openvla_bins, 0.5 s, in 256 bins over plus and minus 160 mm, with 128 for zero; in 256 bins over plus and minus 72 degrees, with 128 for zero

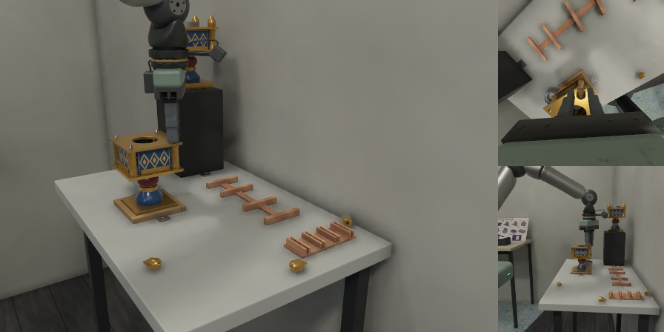R -140 -60 798, 0 94 33, 8 33 -94, 24. Base. Camera 357, 1 -95 -32

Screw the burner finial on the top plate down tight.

128 128 128 129 33 96 57 128 128 128
